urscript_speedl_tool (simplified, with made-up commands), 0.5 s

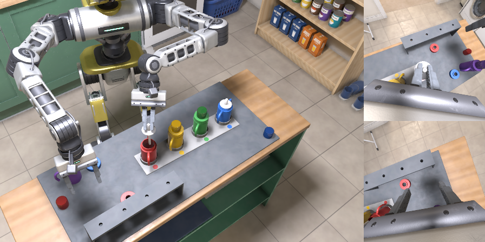R -255 984 515, 17 94 -30, -88 1 -47, 73. L -74 952 718, -1 82 -58, -100 0 2, 12. Base. Camera 1185, 3 79 61, 100 -4 0

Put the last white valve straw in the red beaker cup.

right: speedl(in_tool([0.000, 0.000, 0.000, 0.00, 0.00, 0.00]), a=5)
right: rq_move(87)
left: speedl(in_tool([-0.073, 0.010, 0.074, 0.00, 0.00, 0.00]), a=5)
left: rq_move(255)
set_base([0.000, 0.000, 0.000])
